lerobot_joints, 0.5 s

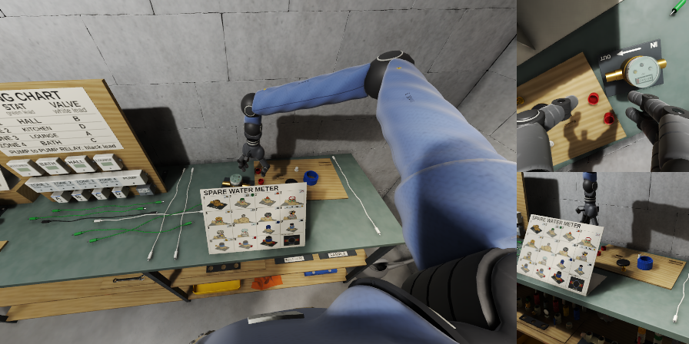R joints 95 34 -113 96 -69 1 105, 792 -190 136, 1 1 -100, 68 73 1, 83, tips 0 -54 177, 15 52 178, -15 52 178. Torso joints 833. Base. Head -16 46. Camera 136 -29 829, 66 -19 -72, -28 -96 0
{"j1.pos": 94.8, "j2.pos": 33.9, "j3.pos": -112.6, "j4.pos": 96.3, "j5.pos": -69.3, "j6.pos": 1.0, "j7.pos": 104.8, "grip.pos": 55, "thumb_x.pos": 0.0, "thumb_y.pos": -53.9, "thumb_z.pos": 176.5, "index_x.pos": 15.2, "index_y.pos": 51.9, "index_z.pos": 178.1, "middle_x.pos": -15.2, "middle_y.pos": 51.9, "middle_z.pos": 178.2, "t1.pos": 833.0, "forward.pos": 0.0, "left.pos": 0.0, "turn_left.pos": 0.0, "pan.pos": -16.0, "tilt.pos": 46.0}

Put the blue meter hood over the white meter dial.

{"j1.pos": 96.9, "j2.pos": 43.9, "j3.pos": -116.2, "j4.pos": 98.8, "j5.pos": -67.7, "j6.pos": 1.3, "j7.pos": 90.3, "grip.pos": 55, "thumb_x.pos": 0.0, "thumb_y.pos": -54.5, "thumb_z.pos": 176.5, "index_x.pos": 15.2, "index_y.pos": 52.3, "index_z.pos": 178.1, "middle_x.pos": -15.2, "middle_y.pos": 52.2, "middle_z.pos": 178.1, "t1.pos": 826.9, "forward.pos": 0.0, "left.pos": 0.0, "turn_left.pos": 0.0, "pan.pos": -15.9, "tilt.pos": 46.0}
